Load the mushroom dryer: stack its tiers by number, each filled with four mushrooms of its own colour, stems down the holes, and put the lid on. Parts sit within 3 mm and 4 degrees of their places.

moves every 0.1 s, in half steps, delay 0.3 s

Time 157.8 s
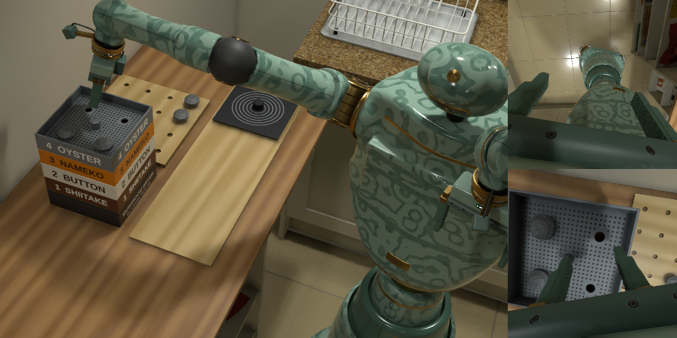C545 R424768575474596497501504600055e499710538 L604738451500600500421500562110e664710421

R546532555500512491500
R541554550501510493500
R543574554500512491500
R548584558500512491500
R552588561500512491500
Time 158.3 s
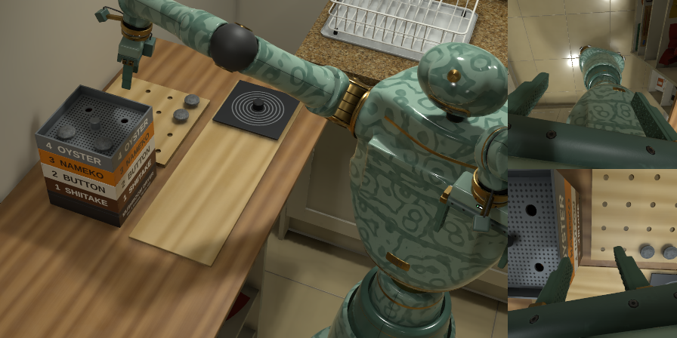C545 R440771594484599498515504599055e499708544 L604738451499600500421499562110e664710421

R552588561500512491500
R552586561500514491500e474538544
R551586559500514491500e477538549
R550584557500512491500
R545578553500510491500
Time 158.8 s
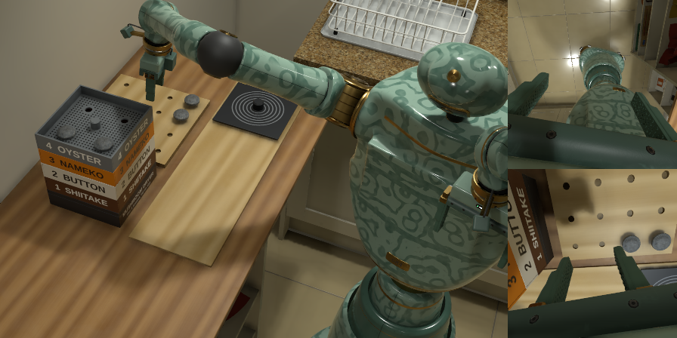C545 R452793609491600499526503597055e492717550 L604738451499600500421499562110e664710421

R534562541499508494500
R521542525501506497500
R510520510
R504504503500500500500
R500498500
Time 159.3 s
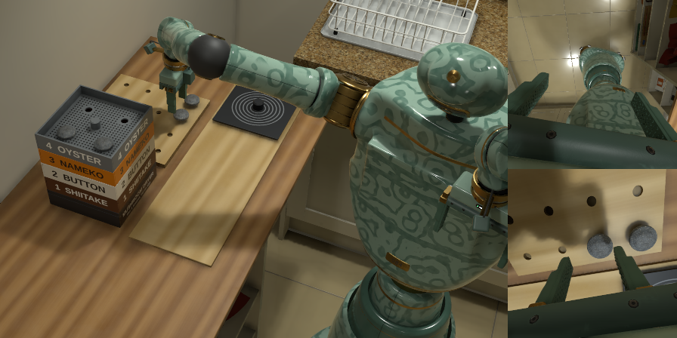C545 R464814623499600498536502593055e487727563 L603738451499600500421499562110e664710421

hold
hold
hold
R500514500
R501532502
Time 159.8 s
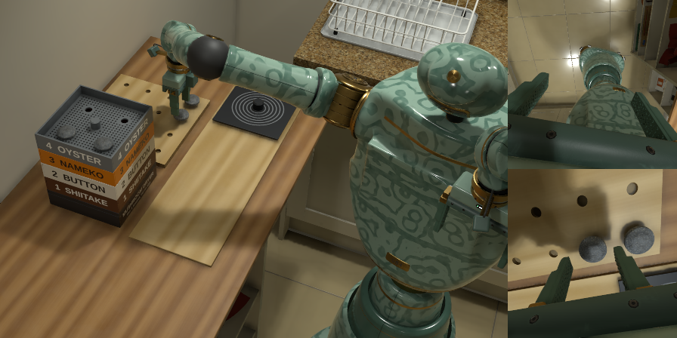C545 R465816624499600499537501593055e486729564 L604738451499600500421500562110e664710421

R501540502
R503534501
R502520499
hold
hold
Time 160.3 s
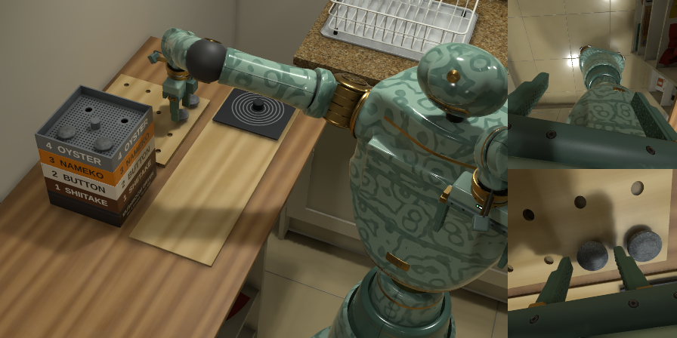C545 R465823624499600499537501593055e486732565 L603738451499600500421500562110e664710421

R501498502500500500481
hold
hold
hold
R500496500
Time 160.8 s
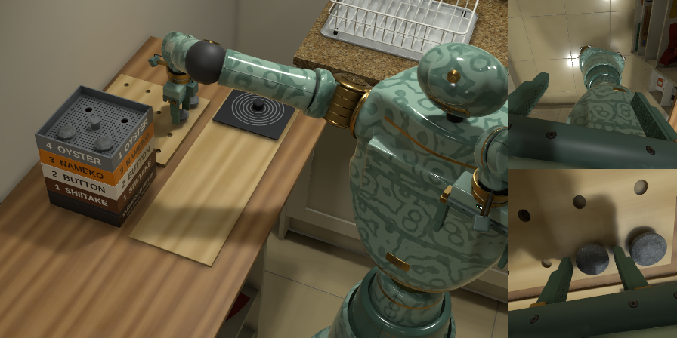C545 R465824624499600499537501593041e485733566 L604738451499600500421500562110e664710421

R500480500
R501460497
R497434490
R491416480
R482410462e520446457
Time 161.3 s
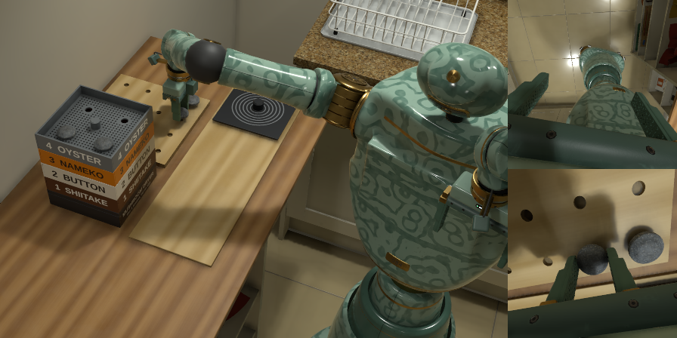C545 R465822624499600499537501593038e485732565 L603738451500600500421500562110e664710421

R476412447
R472414436
R470418432
R468420429
R466420430
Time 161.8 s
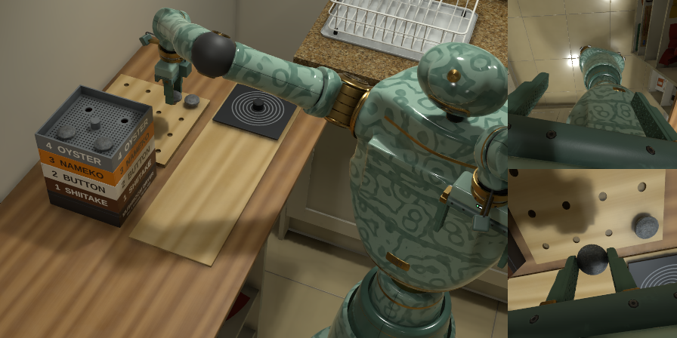C545 R461800615499600499537501593038e489721556 L604738451500600500421500562110e664710421

R465420428
R466420430
R468420429
R471426434e526470486
R473442442e520476491
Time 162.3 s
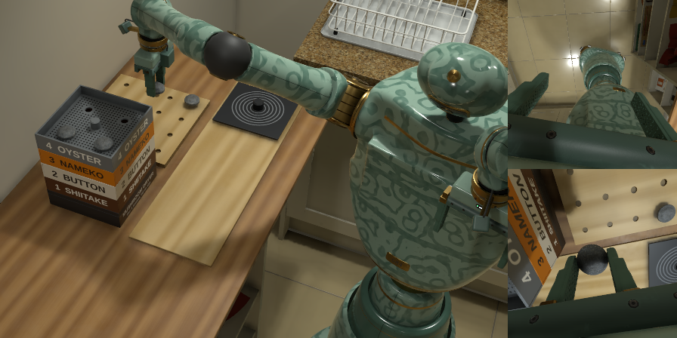C545 R452779597499600499537501593038e496712543 L604738451500600500421500562110e664710421

R474460448e512486493
R472480440e507498487
R467494431e502506483
R469498435500502500500
R477502449
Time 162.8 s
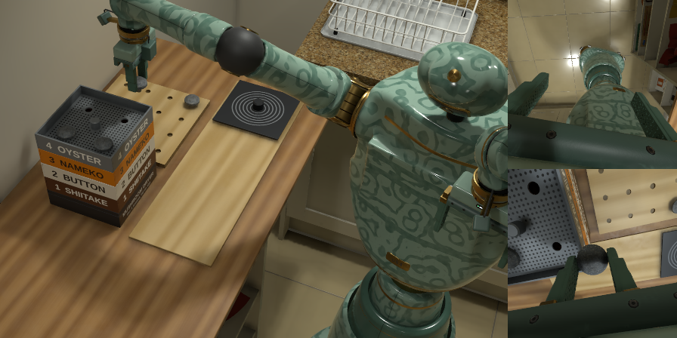C545 R445764581500600499537501593038e502705538 L604738451499600500421500562110e664710421

R487520473
R494538489
R499546498
R500540500
R503524501
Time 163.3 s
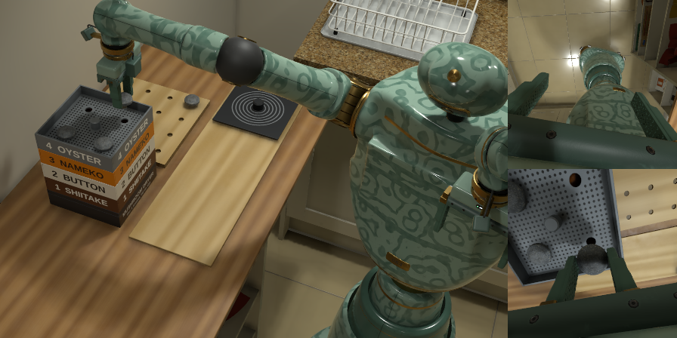C545 R439766568500600499538501593038e502708534 L604738451499600500421500562110e664710421

hold
hold
hold
R498500501
R498504501
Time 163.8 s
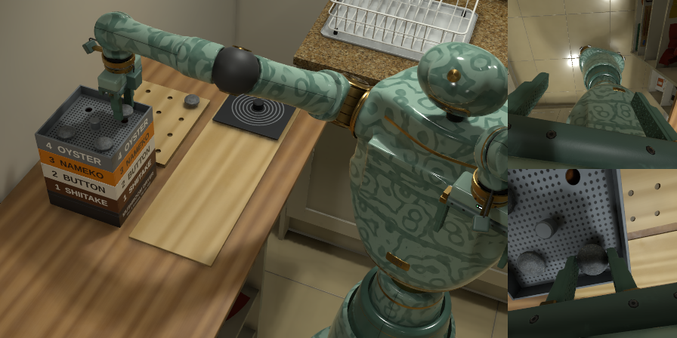C545 R439773568500600499538501593038e501712532 L604738451499600500421500562110e664710421

R498510501
R500514500
R501520502
R501522502
R500518500
R500510500500500500510
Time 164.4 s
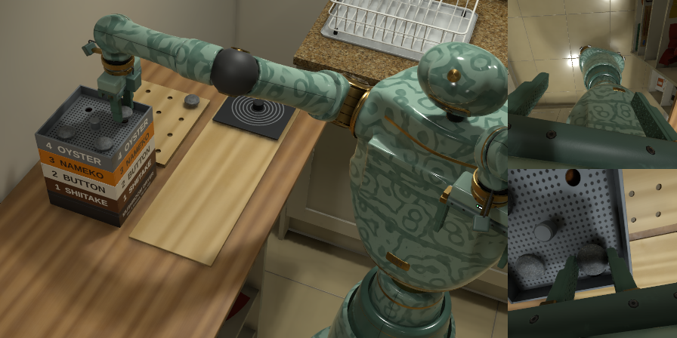C545 R438775568500600499537501593038e500713531 L604738451499600500421500562110e664710421

hold
hold
hold
R500496500
R500480500
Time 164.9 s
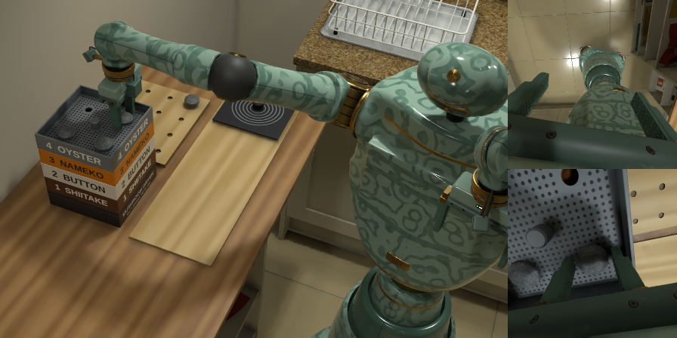C545 R438779568500600499538501593048e499715531 L604738451499600500421500562110e664710421

R501462502e508478511
R505452504e511470517
R507452512500500500508e509476516
R515468531501500502500e506484511
R524486553503500505500e507486508
R535496577502500508500
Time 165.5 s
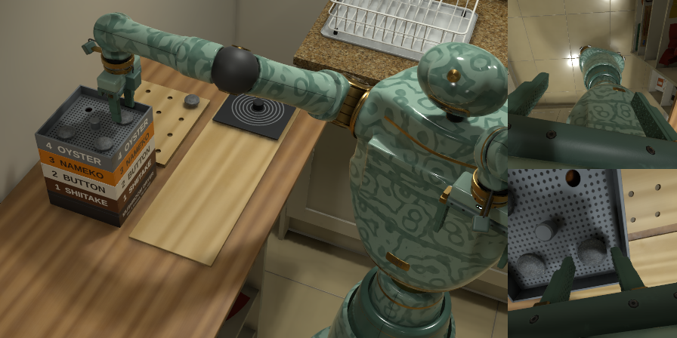C545 R438773568500600499538501593048e501711533 L604739451499600500421500562110e664710421

R542498589503500510500
R538504582504500507500
R529512566503500505500
R526530561503500505500
R529550566504500507500
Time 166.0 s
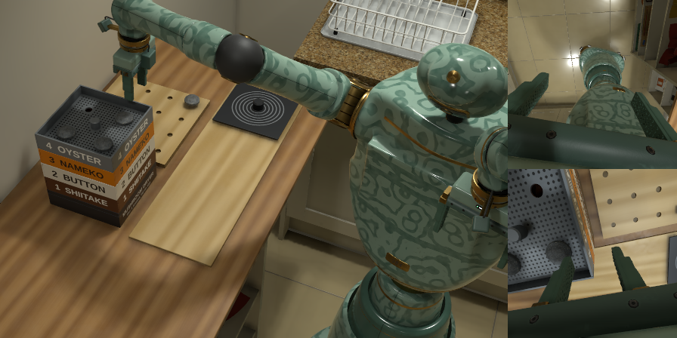C545 R445769583495600500538502593057e502707536 L604738451499600500421500562110e664710421

R533564573504500507500e479518523
R536568578504500507500e475518534
R536570578504500507500e475520541
R536570578504500507500
R536570578504500507500
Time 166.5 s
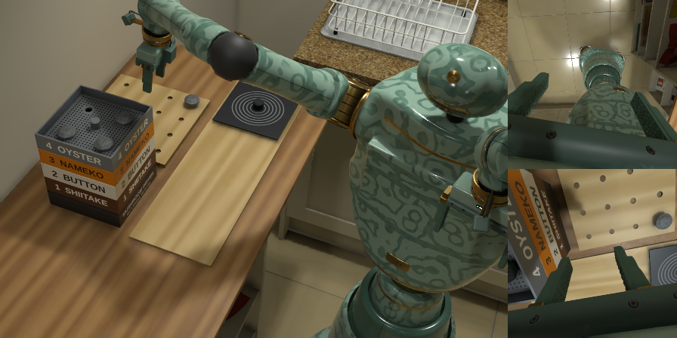C545 R453778601489599503537502593056e499710541 L604738451499600500421500562110e664710421

R536570578504500507500
R537570580505500509500
R539570579505500509500
R536566574504500507500
R530562568503500505500
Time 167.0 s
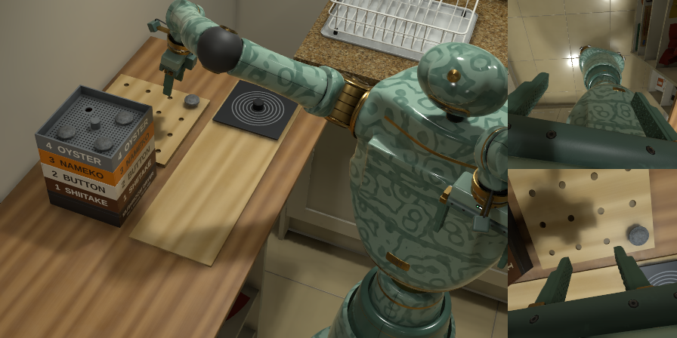C545 R462797621482598505537502593056e492716554 L604739451499600500421499562110e664710421

R522548549503500505500
R514532529
R507516512
hold
hold
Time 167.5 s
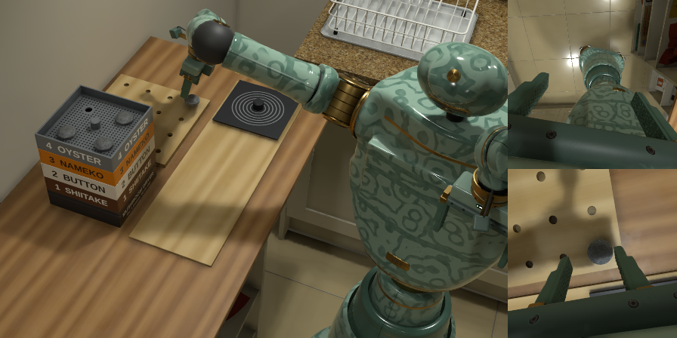C545 R470814639477597508537501593056e488725572 L604738451499600500421500562110e664710421

hold
R498516501
R497532499
R498538501
R499534498
